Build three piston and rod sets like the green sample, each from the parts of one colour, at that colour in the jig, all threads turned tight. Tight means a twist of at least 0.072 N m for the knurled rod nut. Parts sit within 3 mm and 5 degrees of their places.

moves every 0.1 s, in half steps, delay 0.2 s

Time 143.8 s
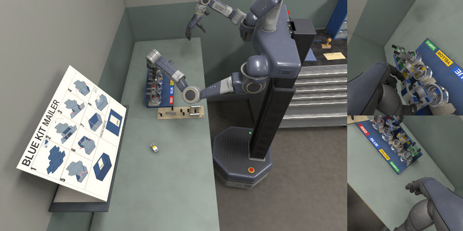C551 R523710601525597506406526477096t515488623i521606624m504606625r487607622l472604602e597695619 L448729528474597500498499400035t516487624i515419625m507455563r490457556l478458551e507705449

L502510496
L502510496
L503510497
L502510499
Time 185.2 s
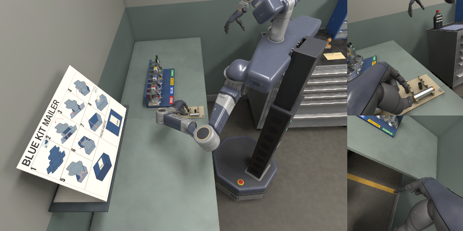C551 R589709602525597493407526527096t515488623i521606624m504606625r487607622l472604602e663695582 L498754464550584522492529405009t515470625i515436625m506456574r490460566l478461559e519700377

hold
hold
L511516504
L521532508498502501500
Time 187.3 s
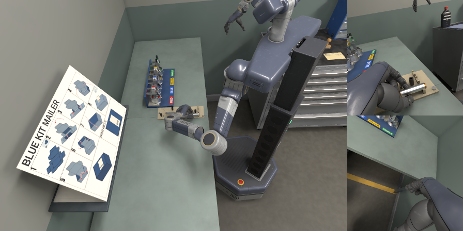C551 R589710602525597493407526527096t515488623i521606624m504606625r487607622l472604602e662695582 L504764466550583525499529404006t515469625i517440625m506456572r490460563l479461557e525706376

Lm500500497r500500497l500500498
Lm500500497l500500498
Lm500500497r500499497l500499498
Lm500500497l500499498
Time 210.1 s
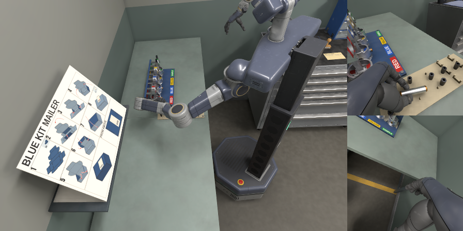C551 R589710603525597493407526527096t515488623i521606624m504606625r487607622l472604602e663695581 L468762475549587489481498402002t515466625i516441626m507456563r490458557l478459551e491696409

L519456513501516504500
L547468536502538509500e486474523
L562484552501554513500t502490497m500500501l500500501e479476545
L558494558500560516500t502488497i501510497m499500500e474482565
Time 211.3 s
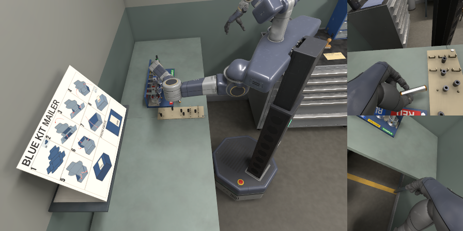C551 R589710603525597493407526527096t515488623i521606624m504606625r487607622l472604602e663695581 L483755502497594466409484463002t516466625i516441626m507455564r490457557l478458552e483685441

L505500551502560517500
L504500550502560517500e522484579
L501500550500560516500
L497500551502560517500
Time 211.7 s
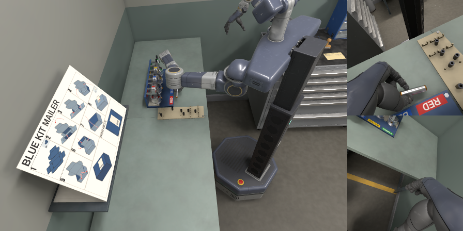C551 R589710603525597493407526527096t515488623i521606624m504606625r487607622l472604602e663695581 L484755515471592474404472507002t516466625i516441626m507455564r490458557l478458552e485683459

L495500549502560517500
L492500549502562517500e528486553
L492502549502562517500
L492502549502560517500
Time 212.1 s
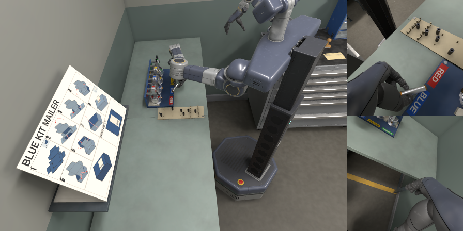C551 R589710603525597493407526527096t515488623i521606624m504606625r487607622l472604602e663695581 L482755527452587493422460548002t516466625i516441626m507455564r490458557l478458552e491680473

L491502548500560516500t501491497i501509497
L488500547500560516500t501492497i501508497e519492528
L484502546502560517500e515490524
L479506545502558517500t501491497i501509497e512496516
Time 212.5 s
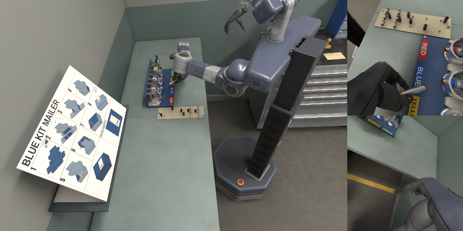C551 R590710603525597493407526527096t515488623i521606624m504606625r487607622l472604602e663695581 L480756540444581518457452577002t516466625i516441626m507455564r490458557l478458552e496678481

L472512535502544511500e506506510
L465518515501522504500t501489497i501510497m500500499r500499499
L469516501t501488496i502512496
L483508496t501492498i501508498
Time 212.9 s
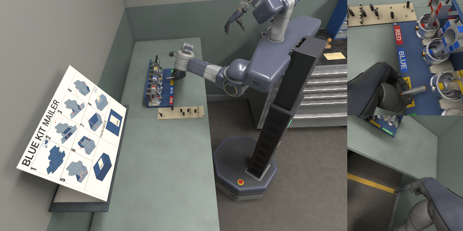C551 R590710603525597493407526527096t515488623i521606624m504606625r487607622l472604602e663695581 L475757550447575540493449586002t516466624i516441626m507455564r490458557l478458552e498677485

hold
Lm500500501
L503498497501500502500r500501500
hold
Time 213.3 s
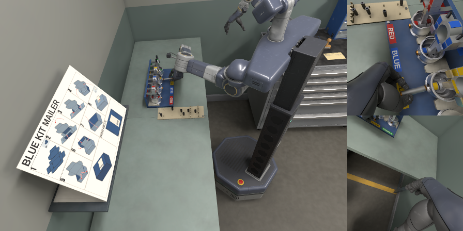C551 R589710603525597493407526527096t515488623i521606624m504606625r487607622l472604602e663695581 L471759550447575540493449586003t516466625i516441626m507455563r490457557l478458552e498679484

hold
L498500494501504504500
L493500492502508509500
L492500494501506507500
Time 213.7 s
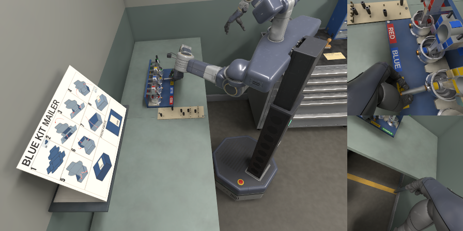C551 R589710603525597493407526527096t515488623i521606624m504606625r487607622l472604602e663695581 L471759550446574541494449586003t516466625i516441626m507455564r490458557l478458552e498679484

L489498496
L489500496
L489500496
L492498497
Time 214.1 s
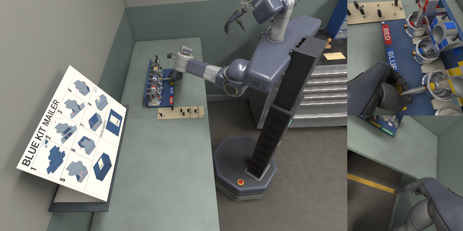C551 R589710603525597493407526527096t515488623i521606624m504606625r487607622l472604602e663695581 L469760549445572543499448586003t516466625i516441626m507455564r490458557l478458552e497678483

Lt502491497i501510496
Lt503489497i502512496m500500499r500499500
Lt503487496i502513495
Lt503485495i502515494r500499499
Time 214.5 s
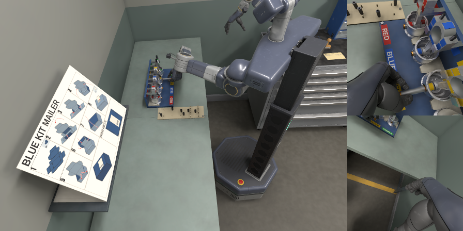C551 R590710603525597493407526527096t515488623i521606624m504606625r487607622l472604602e663695581 L469760549445572543499448586002t515466624i516441626m507455564r490458557l478458552e497679483

L507498496500500503500t504483495i503516494l500500499
L519498497m500500499
L517500498t503486495i502513495
L509498498t501491497i501509497
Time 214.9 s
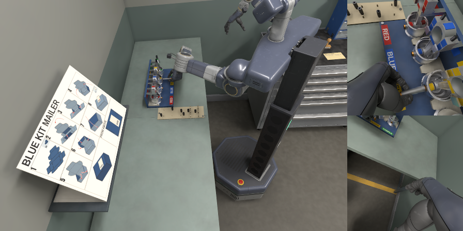C551 R589710603525597493407526527096t515488623i521606624m504606625r487607622l472604602e663695581 L469759549445571543500448586002t515466624i516442625m507455563r490457556l478458551e497679483

Lt501492498i501507498
Lm500500501r499500501l500500501
hold
Lr500501501
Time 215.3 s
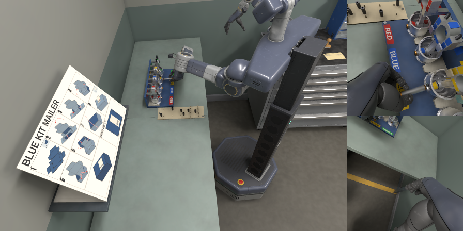C551 R589710603525597493407526527096t515488623i521606624m504606625r487607622l472604602e663695581 L471760549444571543500448586003t516466625i516441626m507455563r490457556l478458551e498678484

hold
L499498496
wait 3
L499500498497502508500
L496500501495502515500
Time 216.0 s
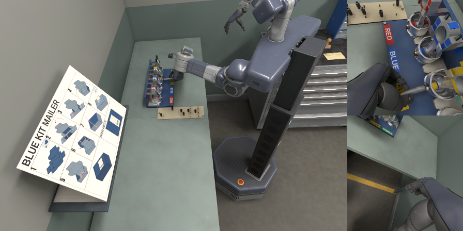C551 R589710603525597493407526527096t515488623i521606624m504606625r487607622l472604602e663695581 L471760549444571543500448586002t516466625i516441626m507455564r490458557l478458552e498678483

L494500502496500511500
L492498499
L489498496
L488498495
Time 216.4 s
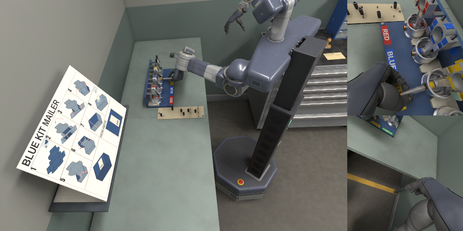C551 R590710603525597493407526527096t515488623i521606624m504606625r487607622l472604602e663695581 L470760550440568541504451587002t516466625i516441626m507455564r490458557l478458552e500679486

hold
hold
hold
hold
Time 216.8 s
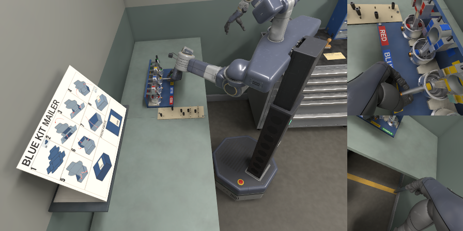C551 R589710603525597493407526527096t515488623i521606624m504606625r487607622l472604602e663695581 L468759550440568541504451587002t516466625i516441626m507455564r490458557l478458552e499680486

L500500497
L495500497
L492498497
L489498496500502500500
L489498496
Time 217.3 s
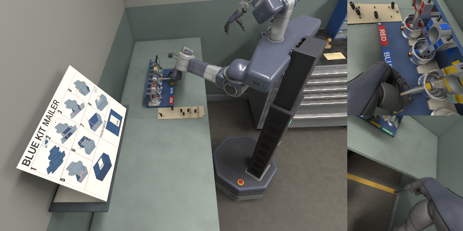C551 R589710603525597493407526527096t515488623i521606624m504606625r487607622l472604602e663695581 L467760550440568541504451587002t516466625i516441626m507455564r490458557l478458552e499680486

L488498495
L489498496e501500504
L489500496e503500503
L490498498e503502503
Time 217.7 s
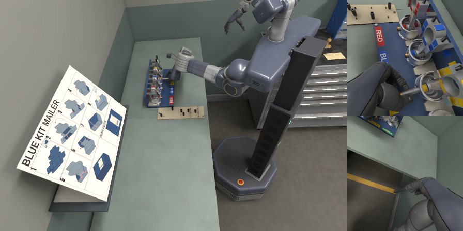C551 R589710603525597493407526527096t515488623i521606624m504606625r487607622l472604602e663695581 L464760550440568542505451587002t516466625i516441626m507455564r490458557l478458552e499680485

L489498496e501504502
L489498496
L487498498m500500501
L490500498
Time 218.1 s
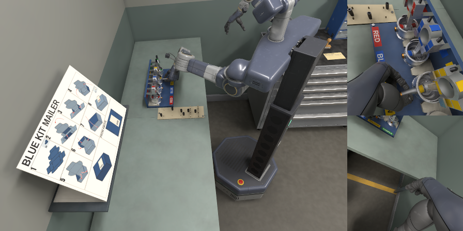C551 R590710603525597493407526527096t515488623i521606624m504606625r487607622l472604602e663695581 L462760550440568542505451587002t516466625i516441626m507455564r490458557l478458552e499680485

L492500497
hold
L497498497
hold
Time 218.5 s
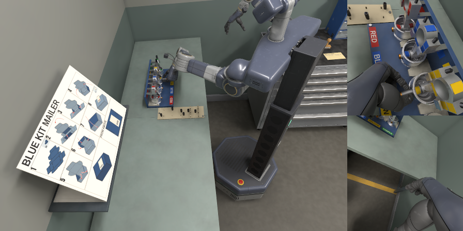C551 R590710603525597493407526527096t515488623i521606624m504606625r487607622l472604602e663695581 L460760550440568542505451587002t516466625i516441626m507455564r490458557l478458552e499680485

Lt501492498
Lt500496499i500504499
Lt500501500i500499500
Lt500502500i500498500
Lt500503500i500497500
Lt500504500i499496500
Lt500506500i499495500m500500502r500500502l500501502
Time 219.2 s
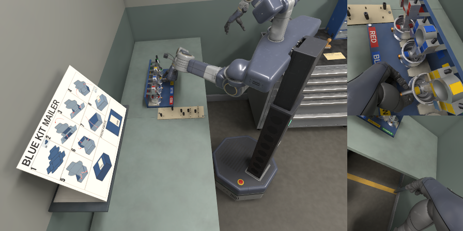C551 R589710603525597493407526527096t515488623i521606624m504606625r487607622l472604602e663695581 L460760550440568542505451587005t516467625i516439626m507455564r490458557l478458552e499680485

Lt500504500m500499504r500501504l500501503
Lm500501506l501502505
Lm499500504l501501503
Lt499500499r500500502l500500503
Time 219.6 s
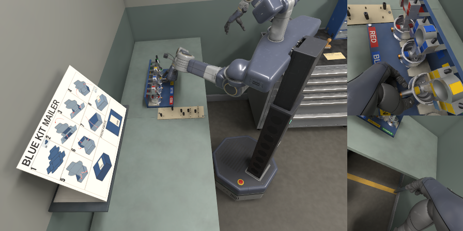C551 R589710603525597493407526527096t515488623i521606624m504606625r487607622l472604602e663695581 L460760550440568542505451587013t516473625i515434626m507455567r490458560l478459554e499680485

L513500497m500500502r500500502l500500502
L530500498m500500502
L535496501m500500502r500500502
L532494506m500500502r500500502l501500501
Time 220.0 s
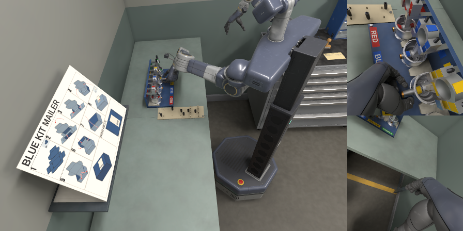C551 R589710603525597493407526527096t515488623i521606624m504606625r487607622l472604602e663695581 L462760550440568542505451587013t515473624i515434626m506456571r490459563l478460558e499680485

L520492514
L506490519r500501502
L491492514m500501501l500501501
L478496506
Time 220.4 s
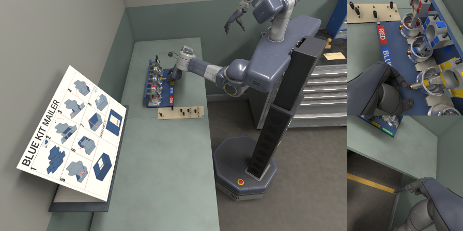C551 R590710603525597493407526527096t515488623i521606624m504606625r487607622l472604602e663695581 L467758552440568542505451587013t515473624i515434626m507456573r490459565l479460559e500680487

L476498500
L479498497
L486498496i500501499
L495498497
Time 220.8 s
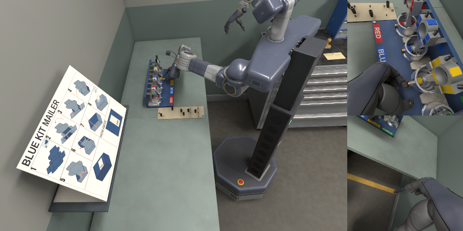C551 R589710603525597493407526527096t515488623i521606624m504606625r487607622l472604602e663695581 L463758554440569542505451587013t515473624i515433626m507457574r490460566l478461560e502681488

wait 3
Li500502500
hold
Li501502500
hold
hold
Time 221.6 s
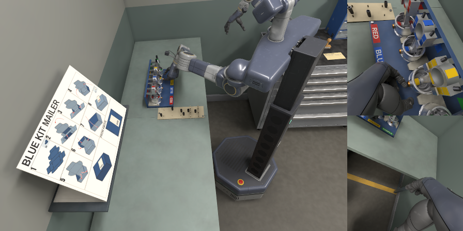C551 R589710603525597493407526527096t515488623i521606624m504606625r487607622l472604602e663695581 L462758554440568542505451587012t515473624i515434625m507457574r490460566l478461560e501681488

hold
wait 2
Li500502499
hold
Li500502500
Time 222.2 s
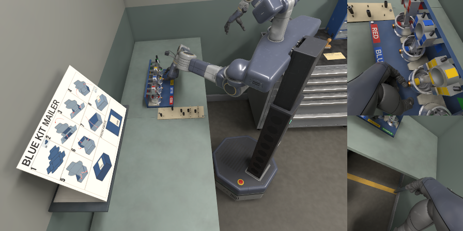C551 R589710603525597493407526527096t515488623i521606624m504606625r487607622l472604602e663695581 L462758554440568542505451587012t515473624i515434626m507457574r490460566l478461560e501681488

L503498497i499499500
L522494494e501490504
L545486490502496499500i500499500e503478503
L547474472502476496500
L536464447502452490500
